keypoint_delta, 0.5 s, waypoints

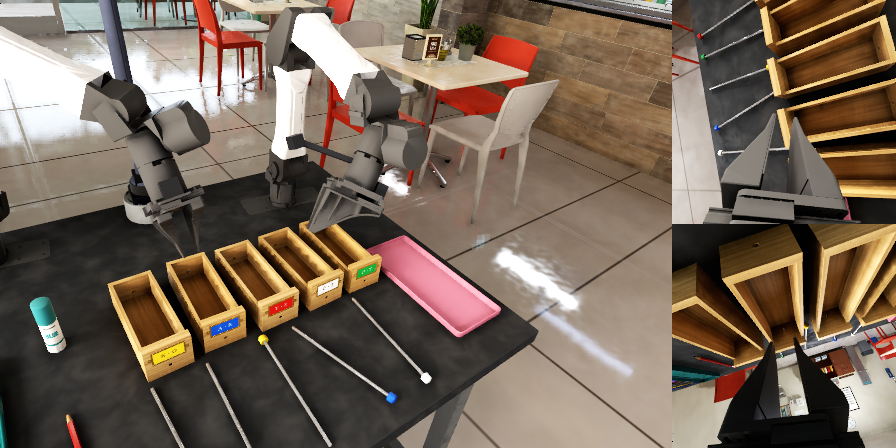R -207 478 596, 43 80 -42, 82 -15 56, 22. L -1 429 624, -33 81 -49, -18 46 87, 20. Camera 1402, 5 56 83, 100 -9 0

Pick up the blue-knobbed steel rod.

R544514531473499489475509487 L509512431544523536520530532
